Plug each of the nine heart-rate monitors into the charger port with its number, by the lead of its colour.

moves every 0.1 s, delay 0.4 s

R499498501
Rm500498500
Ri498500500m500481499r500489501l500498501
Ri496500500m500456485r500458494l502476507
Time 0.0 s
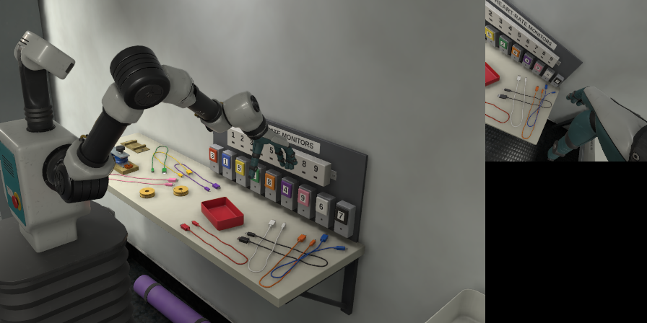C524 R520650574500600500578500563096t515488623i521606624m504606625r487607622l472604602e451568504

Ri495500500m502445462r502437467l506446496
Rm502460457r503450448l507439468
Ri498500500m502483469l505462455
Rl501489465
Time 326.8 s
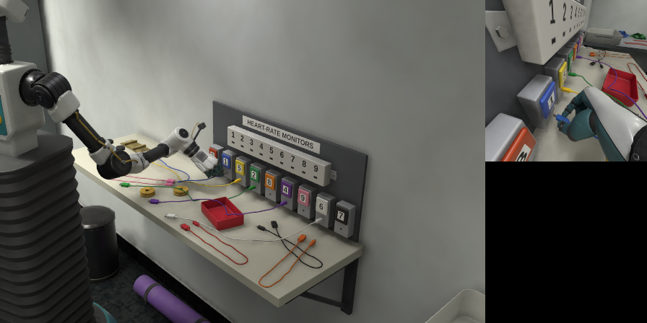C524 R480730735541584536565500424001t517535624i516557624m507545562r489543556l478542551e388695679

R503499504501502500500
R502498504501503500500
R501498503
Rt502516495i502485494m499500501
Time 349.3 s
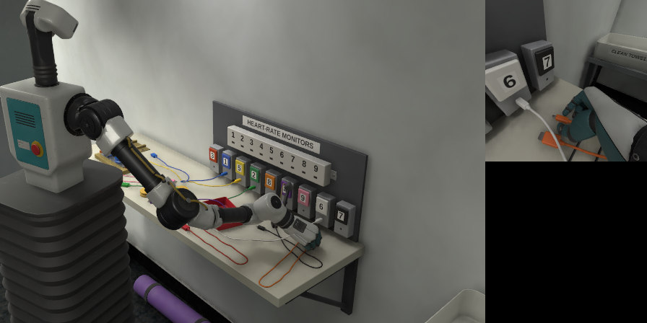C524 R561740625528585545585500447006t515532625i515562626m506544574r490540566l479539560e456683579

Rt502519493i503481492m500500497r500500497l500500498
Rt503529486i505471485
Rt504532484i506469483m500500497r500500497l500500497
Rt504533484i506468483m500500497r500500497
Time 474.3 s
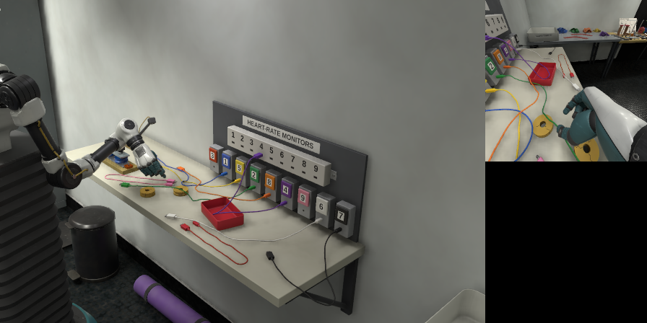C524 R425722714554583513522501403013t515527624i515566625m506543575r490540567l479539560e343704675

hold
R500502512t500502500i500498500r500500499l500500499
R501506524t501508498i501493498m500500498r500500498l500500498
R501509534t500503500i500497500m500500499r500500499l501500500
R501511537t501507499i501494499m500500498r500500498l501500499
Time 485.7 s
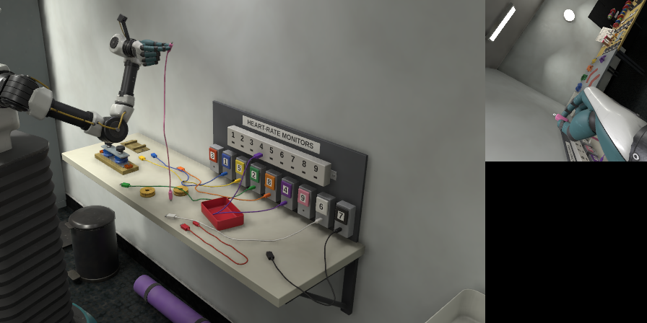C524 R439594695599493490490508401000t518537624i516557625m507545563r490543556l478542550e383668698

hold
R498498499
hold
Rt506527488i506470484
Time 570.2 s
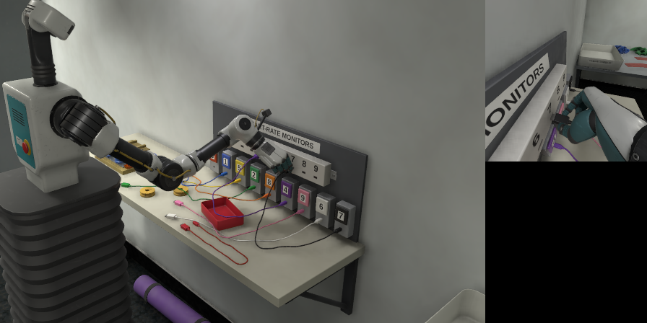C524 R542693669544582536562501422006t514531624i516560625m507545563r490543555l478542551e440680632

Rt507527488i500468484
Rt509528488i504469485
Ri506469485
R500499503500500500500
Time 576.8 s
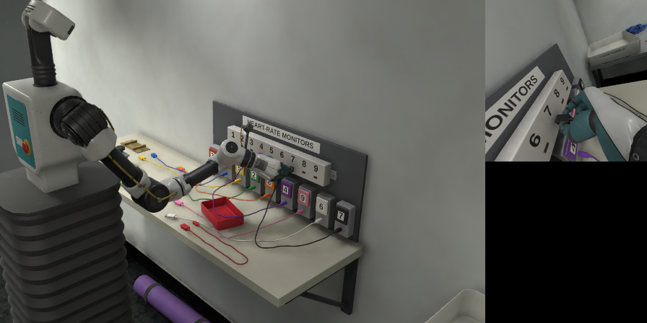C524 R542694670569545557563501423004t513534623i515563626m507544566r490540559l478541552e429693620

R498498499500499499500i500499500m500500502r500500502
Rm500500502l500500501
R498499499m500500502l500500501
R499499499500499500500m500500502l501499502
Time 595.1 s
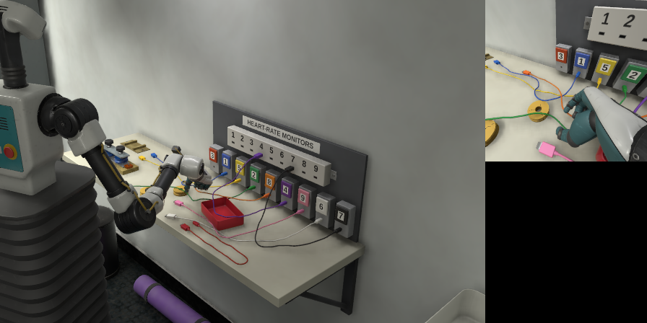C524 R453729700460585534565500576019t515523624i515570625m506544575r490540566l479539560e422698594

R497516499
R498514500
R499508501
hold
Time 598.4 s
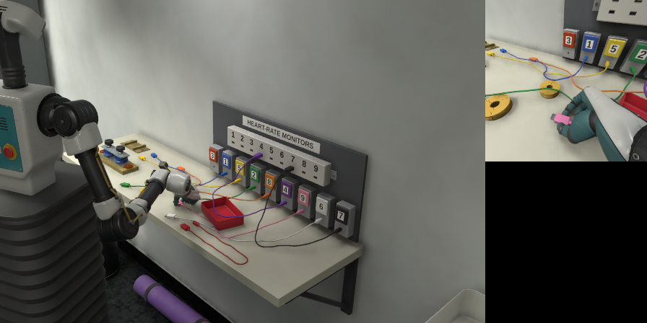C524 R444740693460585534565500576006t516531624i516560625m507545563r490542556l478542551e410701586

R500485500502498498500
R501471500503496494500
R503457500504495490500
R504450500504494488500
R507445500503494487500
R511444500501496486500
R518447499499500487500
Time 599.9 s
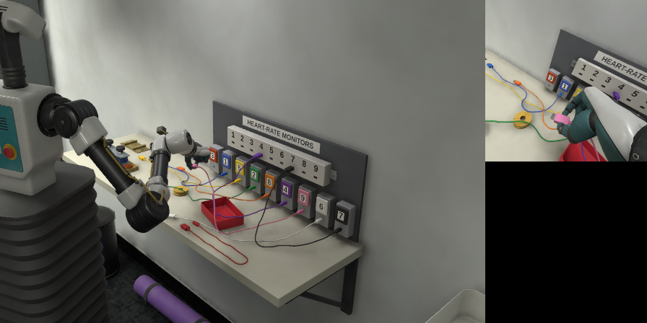C524 R460699692491593535562478575006t516531624i516560625m507545563r490543556l478542551e435686581

hold
hold
B499498500
B496491500
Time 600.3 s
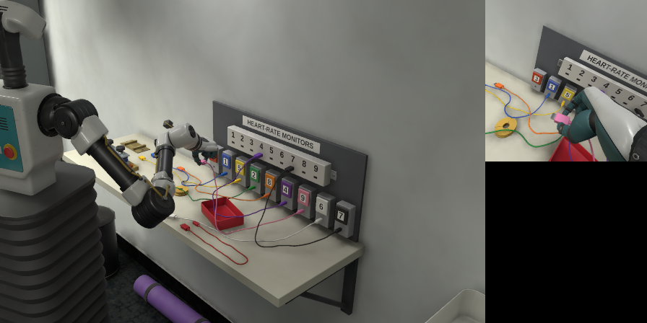C524 R467696691495594534569479569006t516532624i515561625m507545563r490543556l478542551e438685583

B492482500
B488474500
B485470500
B485469500
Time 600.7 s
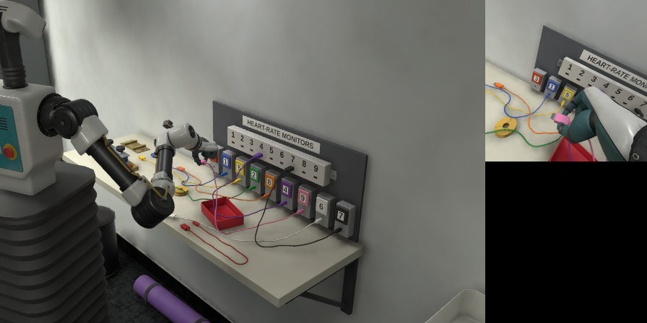C524 R467696691495594534569479569006t516532624i515561625m507545563r490543556l478542551e438685583

B487471500
B490478500
B494488500
hold
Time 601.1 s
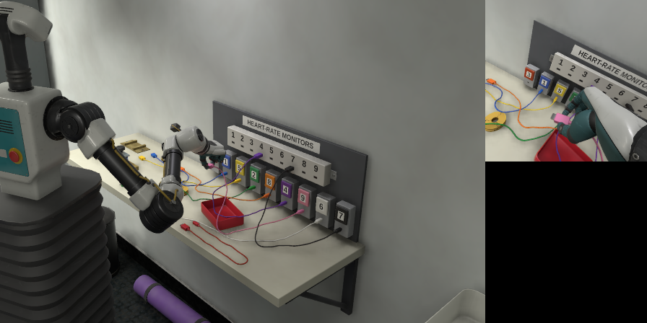C524 R475696682495594534569479569006t516532624i515561625m507545563r490543556l478542551e445684575

hold
hold
hold
hold
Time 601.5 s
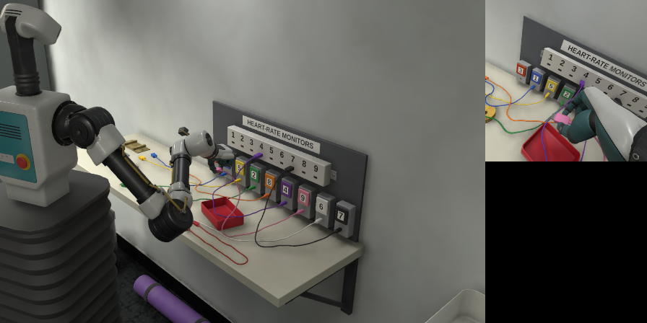C524 R481696675495594534569479569006t516532624i515561625m507545563r490543556l478542551e451685568

hold
hold
hold
hold
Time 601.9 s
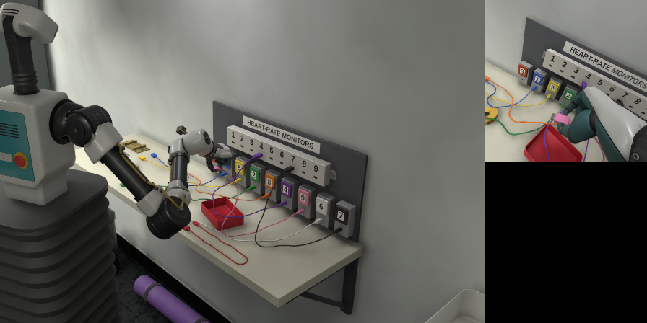C524 R480696676495594534569479569006t516532624i515561625m507545563r490543556l478542551e451685568

hold
hold
R509496495498505499500
R520494489496510498500
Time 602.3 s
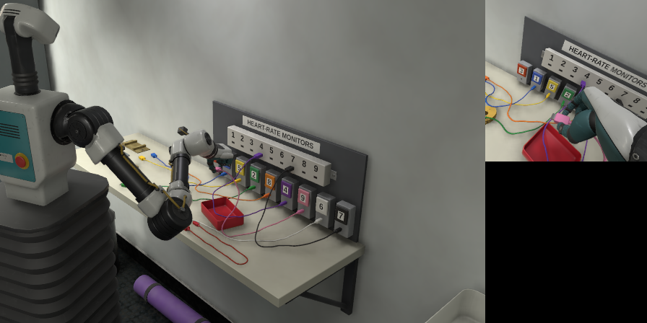C524 R481696676495594534569479569006t516532624i515561625m507545563r490543556l478542551e451685568

R528490484495514496500
R531489482495517496500
R531487482497519497500
R531487482498520497500t501514495i503485494
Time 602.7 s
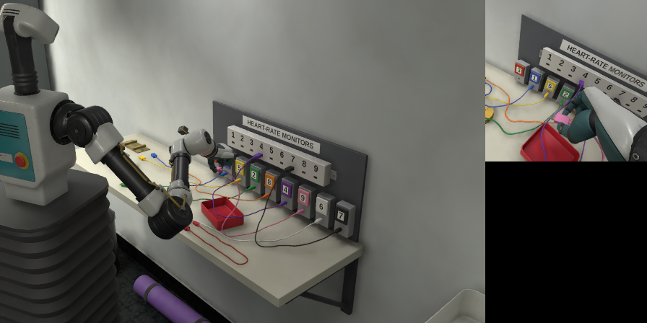C524 R482696675496594533570479568006t516532624i515561625m507545563r490543556l478542551e452684568

R530488482499521497500t501513496i502487495
R529490483500521498500t501515496i502485495
R528490485501520499500i502486495
R527491485502520499500t501513496i502487496
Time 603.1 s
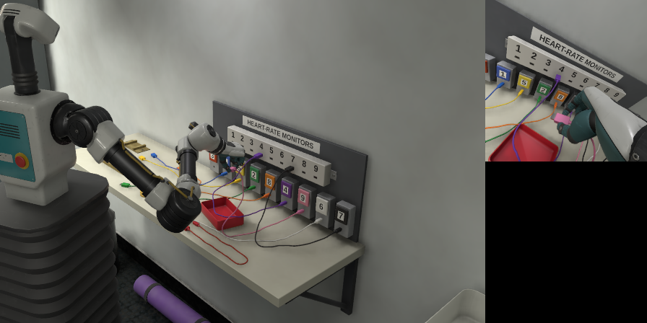C524 R496691667508596527585479549006t516532624i516560625m507545563r490543556l478542551e458677566

R526492486504520499500
R525493486505520499500
R524493487505519499500
R524494487506520500500
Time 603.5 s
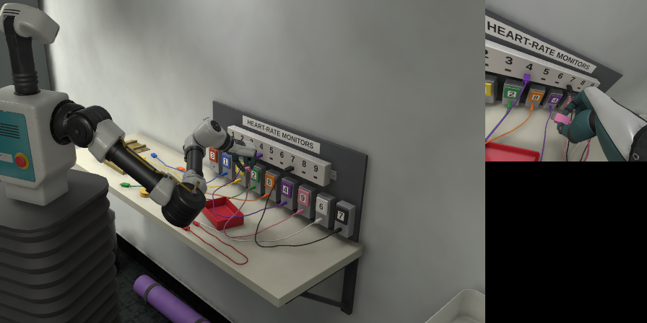C524 R508688660517596524594477523006t516532624i516560625m507545563r490543556l478542551e462673566

R524495488507520500500
R524496489507519500500
R523497490507518500500
R524498490508519501500
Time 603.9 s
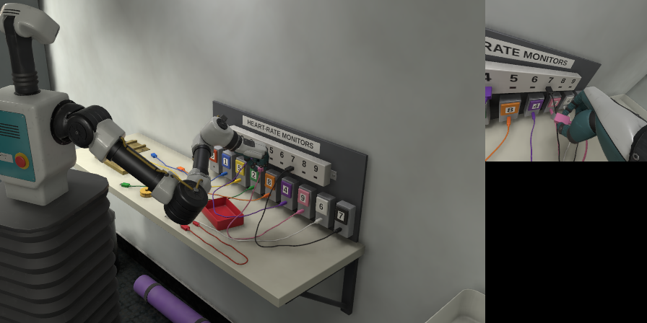C524 R518686654524594525597476499006t516532624i515561625m507545563r490543556l478542551e463672568

R524500490508519501500
R524501490509518501500
R524503491509517501500
R526504492509517501500
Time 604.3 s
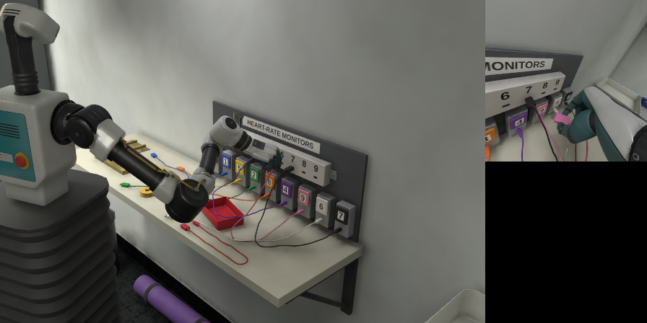C524 R529684649531591527592478468006t516532624i515561625m507545563r490543556l478542551e463673572

R527509494510517502500
R527512496511516502500
R524514498510512503500t501516495i503483494
R518514499507508503500t502519493i504480492
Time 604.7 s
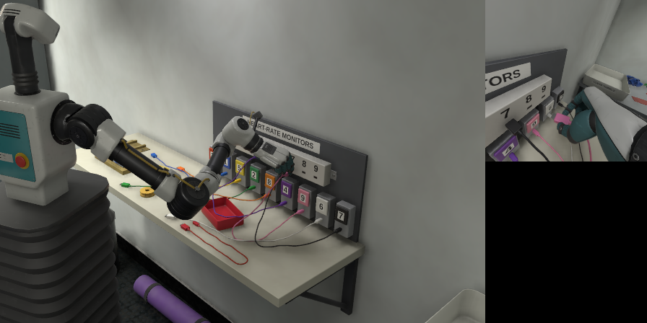C524 R540686645536588530581486444006t516532624i515561625m507545563r490543556l478542551e463674578

R510509500504504501500t502522492i504477490
Rt502520493i503479491
Rt501512497i498487495m500500499r500501499
R498497499500500500500t504512497i497487495
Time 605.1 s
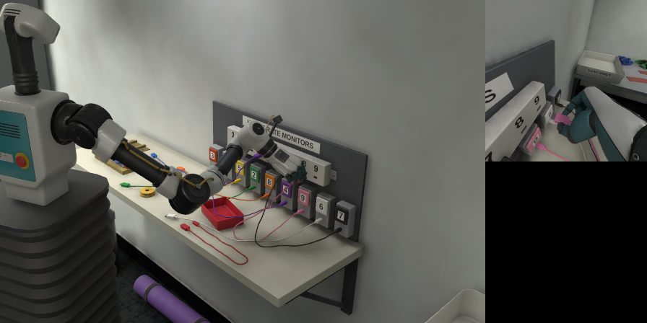C524 R551691644539585535569498428006t516532624i516560625m507545563r490543556l478542551e463675586

R498498499t504513496
Ri502488496
R500499501
R506499506501500498500
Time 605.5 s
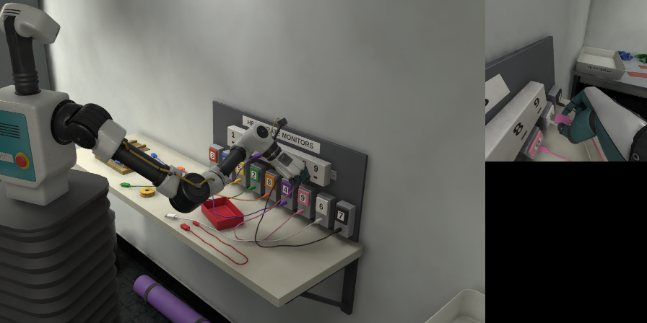C524 R553693644540585536567500426006t515531624i516560625m507545562r490543556l478542551e463676589

R511500510502500497500
R512499511502500498500
R510498509
R507498507501500499500
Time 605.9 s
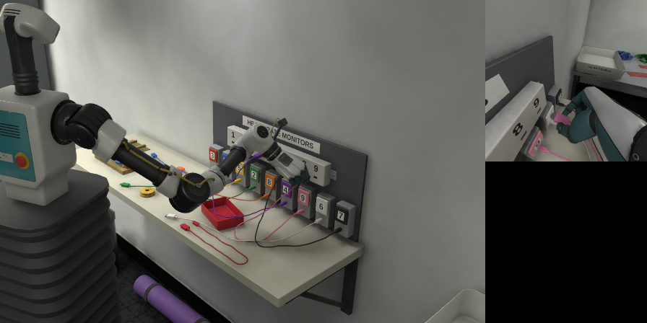C524 R553693644539585536567500426007t517531624i516560625m507545562r490544556l478542551e463675589

R504498504
R502498503501501500500t500513496m500500501
R501497503501503500500
R502498504501505501500
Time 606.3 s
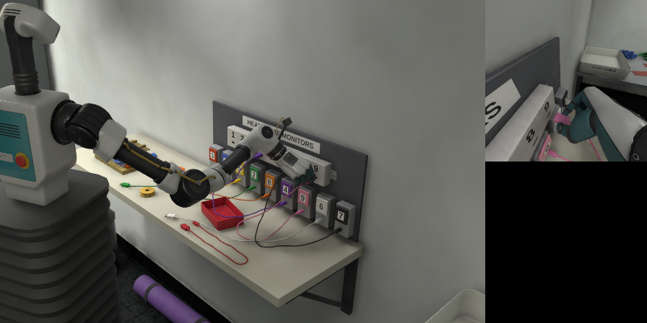C524 R558694648541583538567500426006t517531624i516560625m507545562r490544556l478542551e463675596

R502498504501506501500t502517494i503484494
R501498504t503520493i503481492
R501498503500502500500t505523492i504478491
Rt505525490i505475489
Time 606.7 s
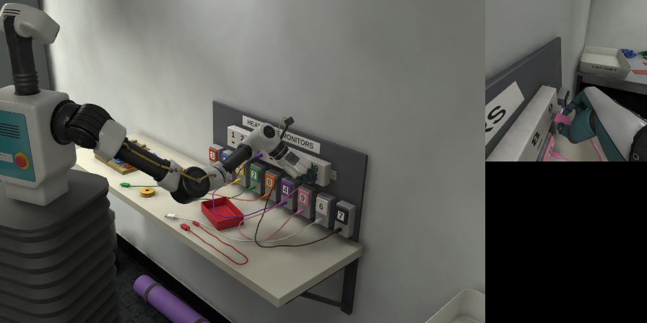C524 R560693650542582537565501424006t516531624i516560625m507545563r490544556l478542551e462675600

Rt506528488i506472487
R500499502t506529487i506471486
hold
R501498502500500500500
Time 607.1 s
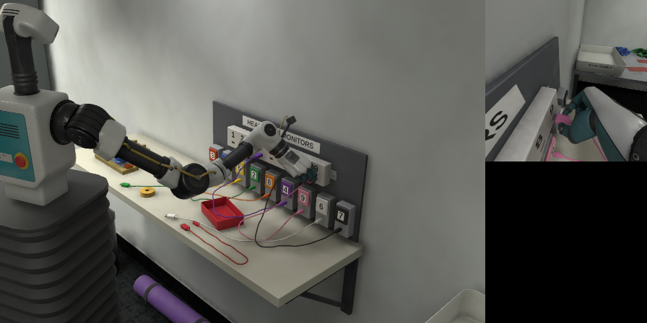C524 R560693650543583536561502421006t514532624i516560625m507545563r490544556l478542551e462674604

R501497503500501501500
R502497504500502502500
R502499505499503503500
R503500506499503503500t508528488
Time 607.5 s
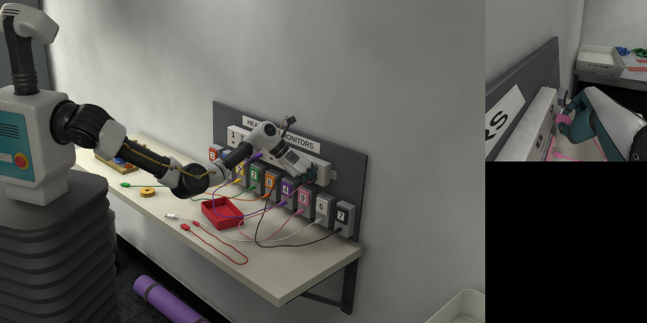C524 R560693650543583535561502421005t514533623i516560625m507545563r490544556l478542551e462674604

R502499506500503502500
R502498505500502501500
R502498505500501501500
hold
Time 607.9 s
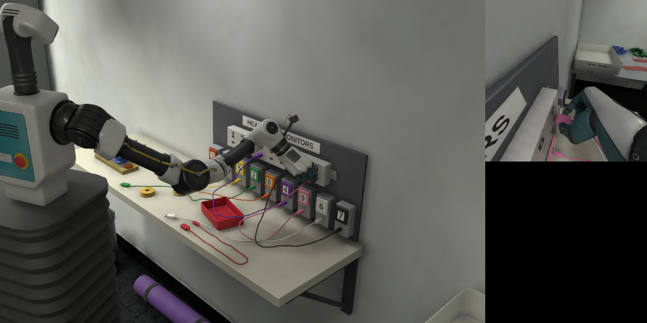C524 R561693650541585533559503419005t513533623i516560625m507545563r490544556l478542551e462672608

hold
Rt510528488
hold
R502500503500497499500
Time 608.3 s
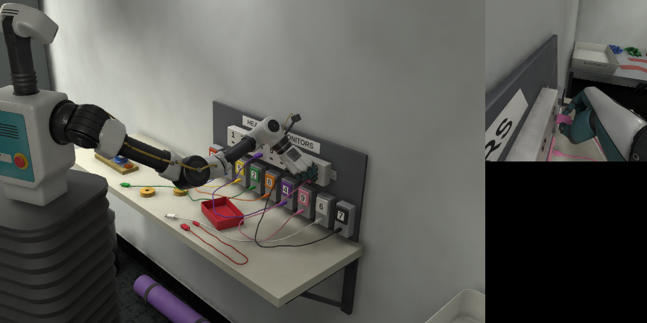C524 R561693651540586531556504417005t512533623i516560625m507545563r490544556l478542551e462670612

R501500501499493498500
R500500499501491495500
R499500499506493490500
R498500500511496485500
R497501500513498483500
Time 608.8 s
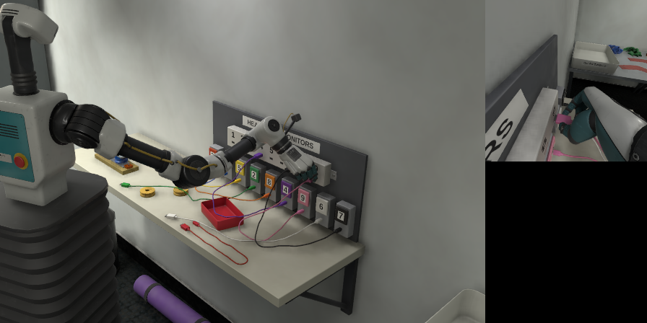C524 R561693651540586532557504418005t513533623i516560625m507545563r490544556l478542551e463670611

R497501500514498483500
R497500501514498484500
R497500501514498484500
R497499501514499484500
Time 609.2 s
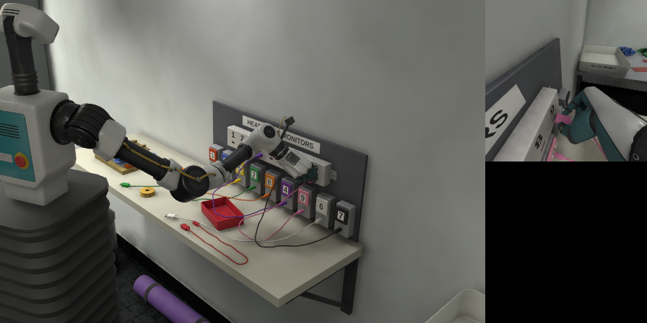C524 R561693650546579540564501423005t515533623i516560625m507545563r490544556l478542551e462676599

R497499501512498486500
R498498501507499491500
R499496502503499496500
hold
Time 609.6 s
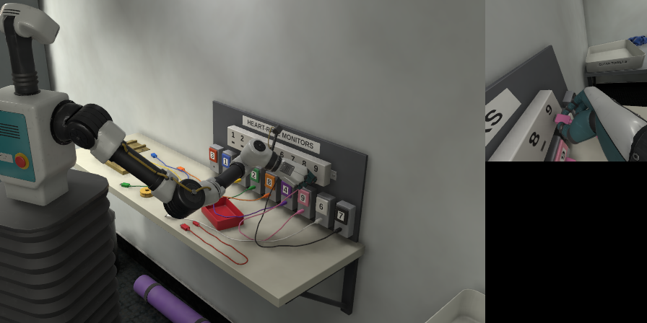C524 R560694650561559554566500425005t516533623i516560625m507545563r490544556l478542551e459680586

hold
R500495503501502500500
R501495505502504500500
R502495507502505500500
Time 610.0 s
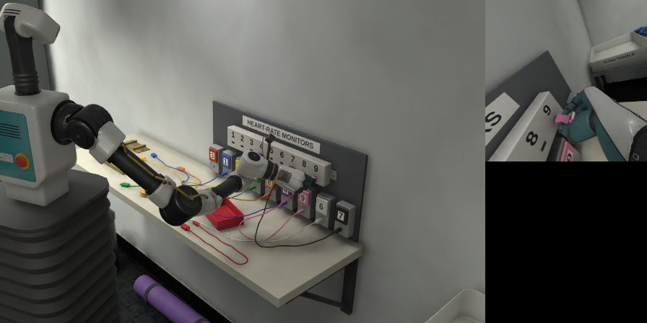C524 R560695650567545559567500425005t516533624i516560625m507545563r490544556l478542551e457682582

R503494508502504500500
R504492508
R504492508501502499500t509528488
R504495508501501499500
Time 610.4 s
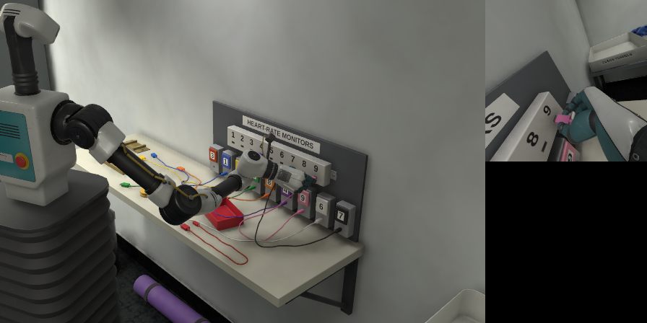C524 R560695650568545558565501424005t515533623i516560625m507545563r490544556l478542551e457683584

R504498508
R504499508501500499500t504528488
R504499508
R504496507
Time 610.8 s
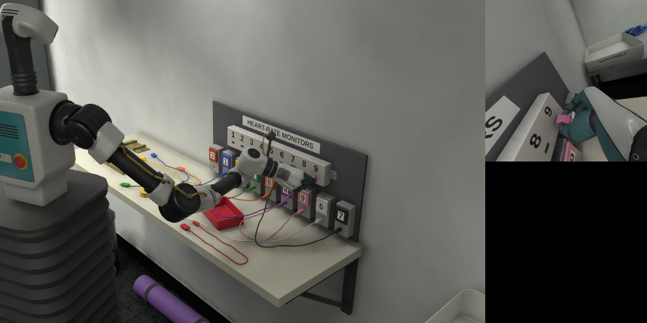C524 R560694650570545555561502421005t514533623i516560625m507545563r490544556l478542551e456683588

R504496507501500499500
R505494506
R505494506501500499500
R505495506
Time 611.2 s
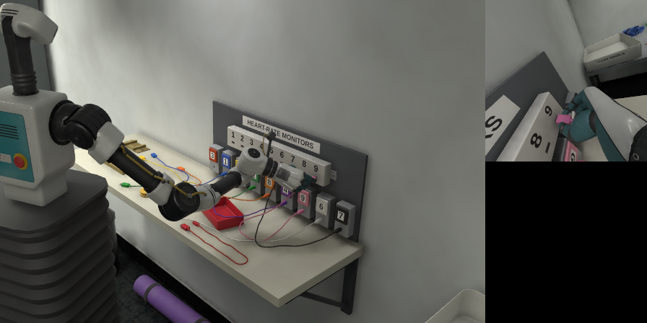C524 R560694651571545554560502420005t513533623i515561625m507545563r490544556l478542551e456683590

R504498505t506529488i506469485
R504500505
R504501506
R503500506
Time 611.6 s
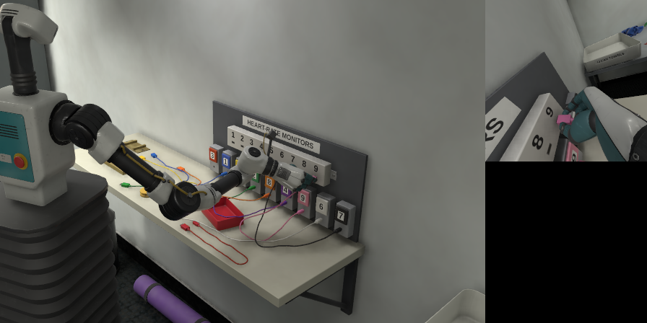C524 R561694651571545554559503419004t512534623i515561625m507545563r490544556l478542551e456683590

R503498507
hold
R503498506
hold
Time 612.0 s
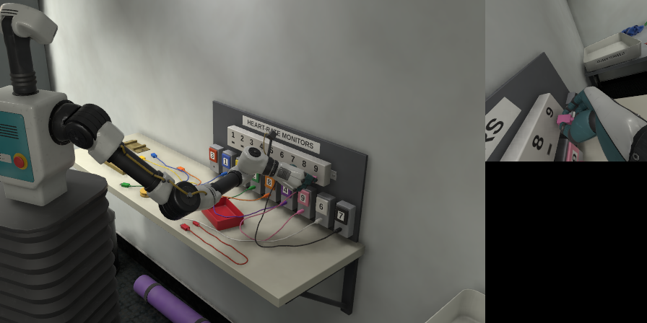C524 R561694651571545554559503419004t512534623i515561625m507545563r490544556l478542551e456683591

R503498506
hold
R502498504500498499500
R499498501499495498500
R497499500499494498500
hold
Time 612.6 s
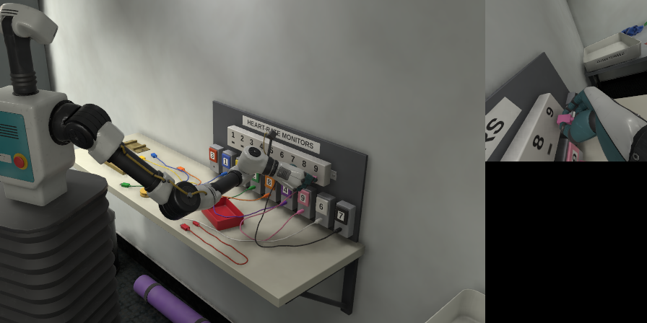C524 R561694651571545554559503419004t512534623i515561625m507545563r490544556l478542551e456683591

R498498501500498499500
hold
hold
R498498502
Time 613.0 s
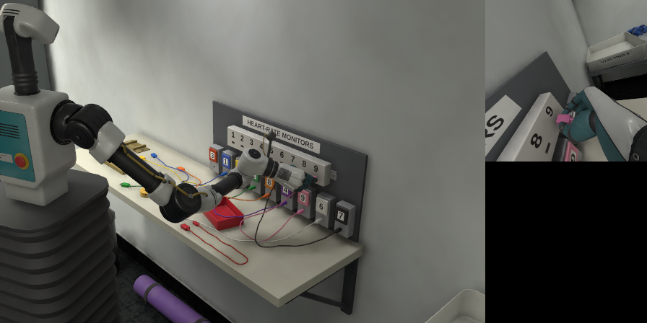C524 R561694651569545557563501423004t514534623i516562625m507545563r490544556l478542551e457683587

Rt504525490i505472488
Rt502511497i502488496
Rt500499500i500501500
Rt500497500i500502500
Rt500495500i500504500
Rt500493500i500504499m500498503r500498504l500499503
Rt501495501m500499506r500499504
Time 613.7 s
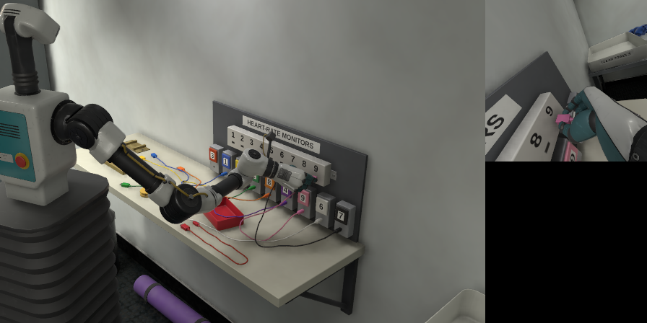C524 R561694651569545557564501423005t514534623i515562626m507545563r490544556l478542551e457683586

Rt501497501i500501500r500498506l501498506
Rm499500506r500500504l500499503
Rm499500506r500500504l500500503
R498498499500499500500m500499504r500499503l500500502
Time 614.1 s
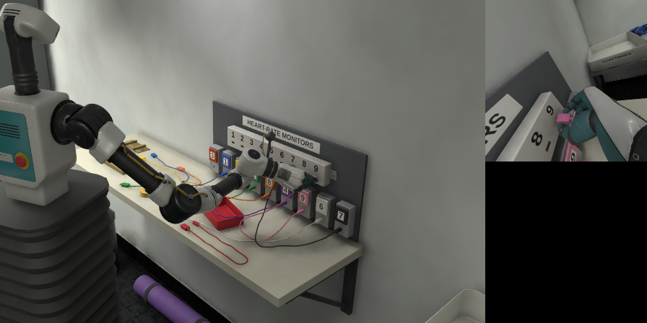C524 R560694651568545558564501423012t514529623i515567626m507545563r490543556l478541551e457683586

R498498498m500500502r500499504
R498499498500498499500m500500501r500499504l501500501
Rr500499504l501500501
R498499499500498499500m500500501r500499503
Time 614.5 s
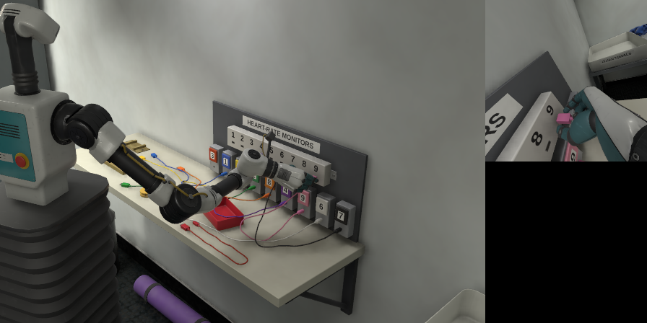C524 R560694651568545558564501423015t515526624i515569626m506544571r490542562l478540556e457683586

R498498499
R498499499499498500500l500499501
hold
R499498499
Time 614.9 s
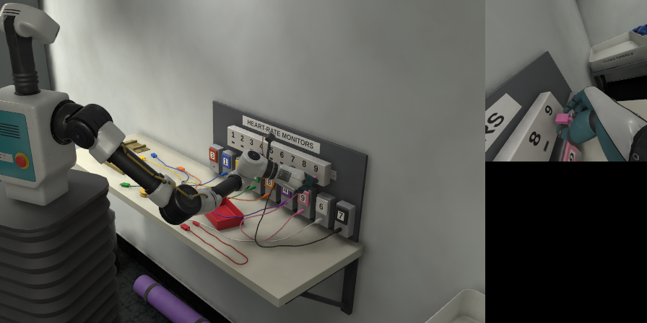C524 R560694651568544559566501424015t515526624i515568626m506543574r490540567l479540558e457682584

hold
hold
Rr500500499
hold
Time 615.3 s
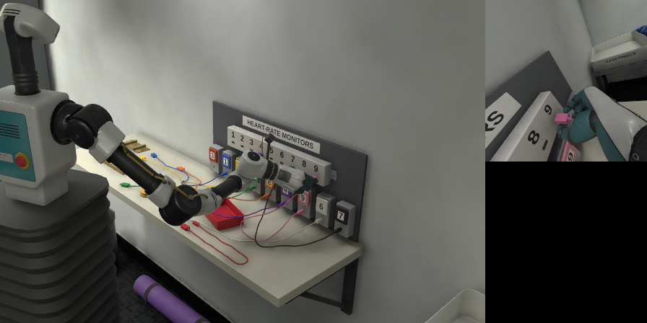C524 R560694650566545560567500426015t515526624i515568626m506543574r490539569l479539559e457682582

Rr500500499
Rr500500499
R499498499r500501498
hold
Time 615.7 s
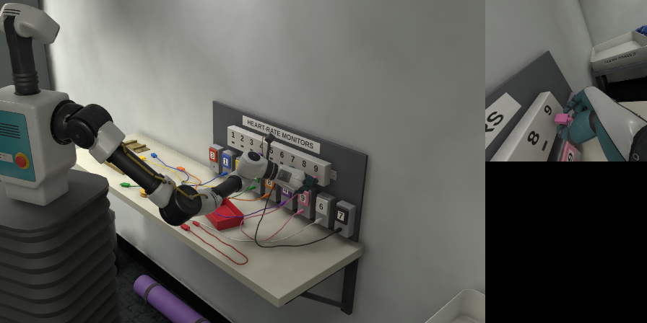C524 R560694650566545560567500426015t515526624i515568626m506543574r490539569l479539560e457682582

hold
hold
Rt501505500i500494500
hold
Rt500505500i500494500
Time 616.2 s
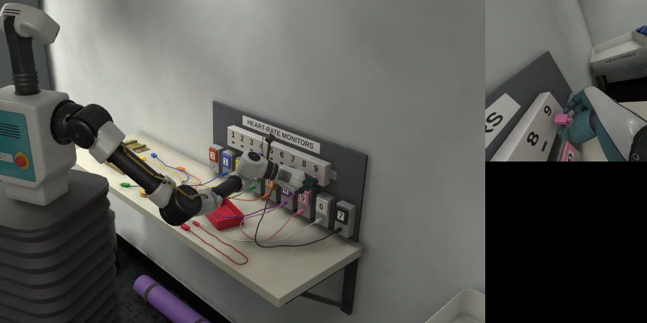C524 R560694650566545560567500426015t515526624i515568626m506543574r490540566l478539560e457682581

Rt500504500i500494500
Rt500504500i500499499
Rt500505499i501492498
Rt501518494i503479493m500500498r500500498l501501498
